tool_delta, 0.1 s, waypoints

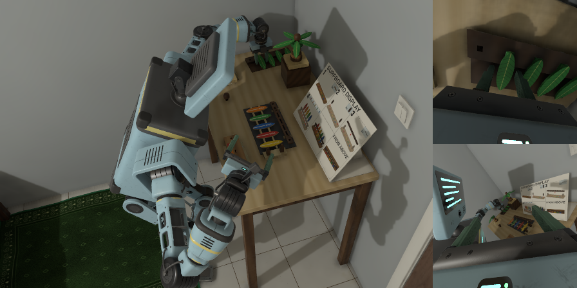R 17 943 819, 36 7 93, 85 39 -36, 110. L 107 1358 1804, 1 100 0, 96 0 27, 44. Base. Camera 1379, -7 74 67, 99 10 0

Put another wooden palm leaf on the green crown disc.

R500500501500500500500 L500500498500500501456 B500500500
